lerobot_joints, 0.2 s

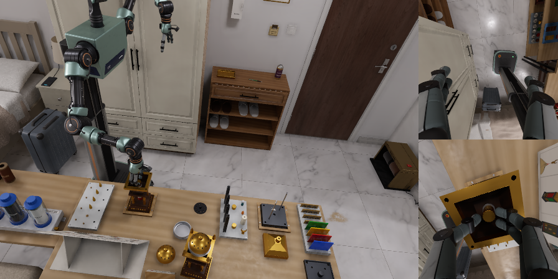R joints 10 39 82 38 -94 89, 457 -486 212, 0 -1 -100, -7 -100 1, 25, tips 0 -21 145, 12 20 146, -12 21 146. L joints 14 125 138 -55 76 -51, 314 326 581, 0 0 -100, 0 -100 0, 126, tips 0 75 145, 12 -74 147, -12 -74 147. Torso joints 943. Base. Camera 938 -1327 1377, -12 73 -67, 97 24 9
{"right_j1.pos": 9.8, "right_j2.pos": 38.8, "right_j3.pos": 82.2, "right_j4.pos": 37.8, "right_j5.pos": -93.7, "right_j6.pos": 89.3, "right_grip.pos": 20, "right_thumb_x.pos": 0.0, "right_thumb_y.pos": -21.4, "right_thumb_z.pos": 145.3, "right_index_x.pos": 11.5, "right_index_y.pos": 20.1, "right_index_z.pos": 146.3, "right_middle_x.pos": -11.5, "right_middle_y.pos": 20.5, "right_middle_z.pos": 146.3, "left_j1.pos": 13.9, "left_j2.pos": 125.1, "left_j3.pos": 137.6, "left_j4.pos": -55.1, "left_j5.pos": 75.5, "left_j6.pos": -51.4, "left_grip.pos": 100, "left_thumb_x.pos": 0.0, "left_thumb_y.pos": 75.1, "left_thumb_z.pos": 145.4, "left_index_x.pos": 11.5, "left_index_y.pos": -74.1, "left_index_z.pos": 146.5, "left_middle_x.pos": -11.5, "left_middle_y.pos": -74.1, "left_middle_z.pos": 146.5, "t1.pos": 942.6, "forward.pos": 0.0, "left.pos": 0.0, "turn_left.pos": 0.0}

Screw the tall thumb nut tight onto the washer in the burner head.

{"right_j1.pos": 9.5, "right_j2.pos": 38.9, "right_j3.pos": 82.5, "right_j4.pos": 38.0, "right_j5.pos": -93.5, "right_j6.pos": 61.0, "right_grip.pos": 20, "right_thumb_x.pos": 0.0, "right_thumb_y.pos": -21.5, "right_thumb_z.pos": 145.3, "right_index_x.pos": 11.5, "right_index_y.pos": 20.9, "right_index_z.pos": 146.3, "right_middle_x.pos": -11.5, "right_middle_y.pos": 20.4, "right_middle_z.pos": 146.3, "left_j1.pos": 13.8, "left_j2.pos": 125.2, "left_j3.pos": 137.6, "left_j4.pos": -55.1, "left_j5.pos": 75.5, "left_j6.pos": -51.4, "left_grip.pos": 100, "left_thumb_x.pos": 0.0, "left_thumb_y.pos": 75.2, "left_thumb_z.pos": 145.4, "left_index_x.pos": 11.5, "left_index_y.pos": -74.1, "left_index_z.pos": 146.5, "left_middle_x.pos": -11.5, "left_middle_y.pos": -74.1, "left_middle_z.pos": 146.5, "t1.pos": 942.6, "forward.pos": 0.2, "left.pos": 0.0, "turn_left.pos": 0.0}
